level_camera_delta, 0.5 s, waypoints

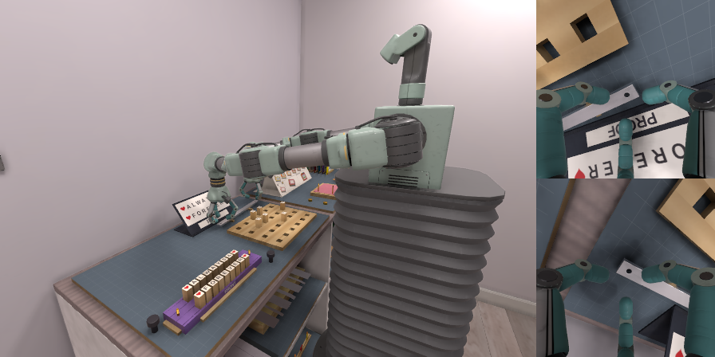R -80 444 1175, 0 100 0, -46 0 -89, 43, tips 0 -30 133, 26 14 132, -25 15 133. L -204 445 930, 0 100 0, -46 0 -89, 43, tips 0 30 133, 25 -15 133, -26 -15 133. Base. Camera 492, -1 28 96, 100 2 0

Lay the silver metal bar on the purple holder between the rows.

R504505496500502500501t500500500i500500500m500500500 L502504497500501500499t500500500i500500500m500500500 B500500500
